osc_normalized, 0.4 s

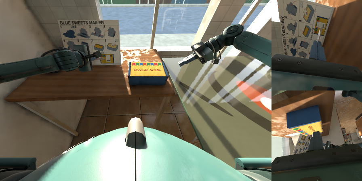R 536 -245 145, 1 76 -65, -100 1 -1, 0. L 580 240 156, 90 0 -43, -43 0 -90, 0. Base. Head 0 49. Camera 107 0 415, 66 0 -75, 0 -100 0

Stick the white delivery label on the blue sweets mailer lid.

[0.000, 0.000, 0.000, 0.000, 0.000, 0.000, 1.00, -0.048, -0.558, 0.010, -0.001, 0.000, -0.013, 1.00, 0.000, 0.000, 0.000, 0.000, 0.000]
